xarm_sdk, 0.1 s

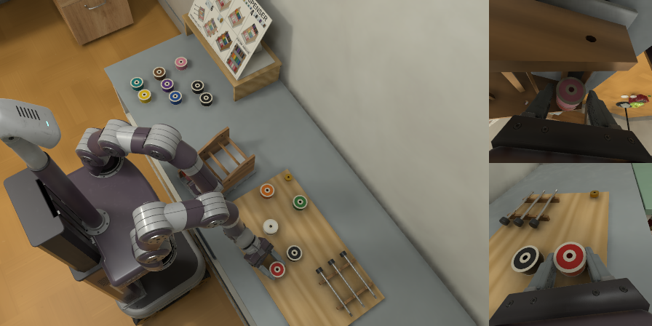R 382 -428 37, 29 -77 -56, -94 -35 0, 55. L 317 19 73, 0 60 -80, -99 -12 -9, 64. Base. Camera 86 -603 1548, 26 35 -90, 83 -55 2
right.set_servo_cartesian([381.8, -427.7, 37.3, -179.7, -55.7, -70.0])
right.set_gripper_position(495)
left.set_servo_cartesian([317.1, 19.2, 72.5, -173.3, 36.4, -79.3])
left.set_gripper_position(576)
base.move(0.0, 0.0, 0.0)

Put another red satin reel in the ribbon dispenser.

right.set_servo_cartesian([377.8, -420.4, 56.8, -177.5, -51.9, -76.8])
right.set_gripper_position(415)
left.set_servo_cartesian([322.4, 23.8, 103.6, -170.4, 37.9, -81.0])
left.set_gripper_position(622)
